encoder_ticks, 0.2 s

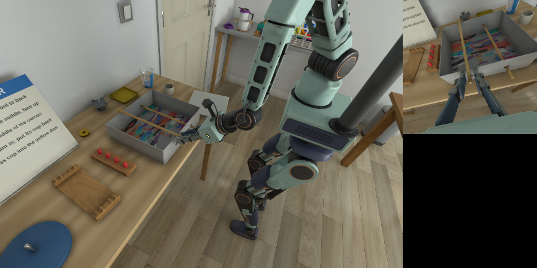R joints -54 43 8 129 -112 47 -14, 404 314 93, 72 1 -69, 1 -100 0, 24. Torso joints 410. Base. Camera 154 784 641, 26 -67 -70, -89 -44 9
1430,2536,2134,3512,777,2584,1892,24,410,0,0,2048

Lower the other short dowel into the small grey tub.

1386,2591,2126,3512,750,2694,1970,24,410,0,0,2048
